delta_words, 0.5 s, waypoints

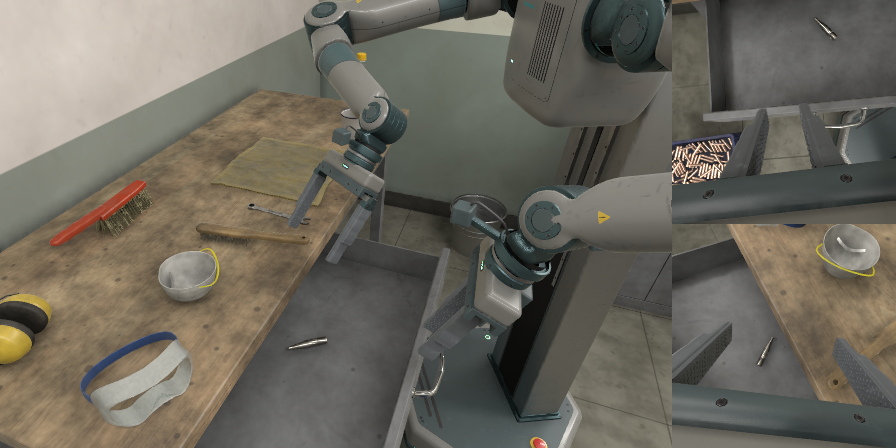R -40 524 696, -50 78 -36, -58 0 81, 128. L 144 507 437, -40 91 14, 31 0 95, 39. Camera 1532, 0 58 82, 100 -1 0

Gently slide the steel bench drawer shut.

R right 0 L right 27 down 197 near 9 tipnear 1 cw 2 tipright 3
